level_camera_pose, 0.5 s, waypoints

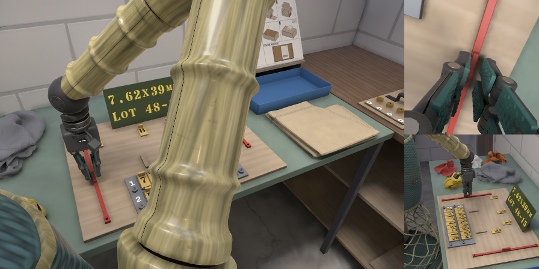R -293 573 583, 0 100 0, -89 0 -46, 15. Base. Camera 632, 1 61 79, 100 -2 0
R427643396500600500411500454015 B500500500

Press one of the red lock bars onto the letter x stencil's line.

R427648395500600500412500453015
